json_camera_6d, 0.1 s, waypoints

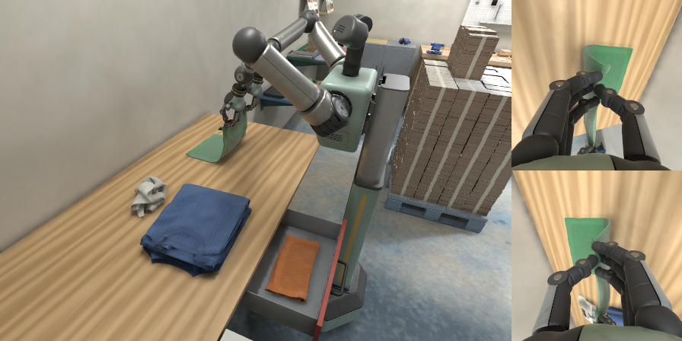R -49 -320 1482, -33 70 63, 86 49 -9, 1, tips 0 -7 144, 23 2 144, 0 12 148, -23 3 144. L -126 -218 1328, -33 71 62, -86 -50 10, 0, tips 0 5 143, 23 -1 144, 0 -13 148, -23 0 144. Base. Camera 1635, 3 -83 -55
{"right": {"position": [-0.049, -0.320, 1.482], "rotation": [0.378, -0.515, 0.770, 0.865, 0.493, -0.095], "gripper": 0.001, "thumb": [0.000, -0.007, 0.144], "index": [0.023, 0.002, 0.144], "middle": [0.000, 0.012, 0.148], "ring": [-0.023, 0.003, 0.144]}, "left": {"position": [-0.126, -0.218, 1.328], "rotation": [-0.380, 0.501, -0.778, -0.863, -0.495, 0.102], "gripper": 0.000, "thumb": [0.000, 0.005, 0.143], "index": [0.023, -0.001, 0.144], "middle": [0.000, -0.013, 0.148], "ring": [-0.023, 0.000, 0.144]}, "base": [0.000, 0.000, 0.000]}

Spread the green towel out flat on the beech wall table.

{"right": {"position": [-0.009, -0.273, 1.493], "rotation": [0.377, -0.512, 0.772, 0.870, 0.482, -0.106], "gripper": 0.000, "thumb": [0.000, 0.002, 0.139], "index": [0.023, 0.002, 0.144], "middle": [0.000, 0.001, 0.144], "ring": [-0.023, 0.004, 0.144]}, "left": {"position": [-0.085, -0.171, 1.337], "rotation": [-0.380, 0.503, -0.776, -0.870, -0.480, 0.114], "gripper": 0.000, "thumb": [0.000, -0.003, 0.139], "index": [0.023, -0.001, 0.144], "middle": [0.000, -0.001, 0.144], "ring": [-0.023, -0.001, 0.144]}, "base": [-0.001, 0.000, 0.000]}
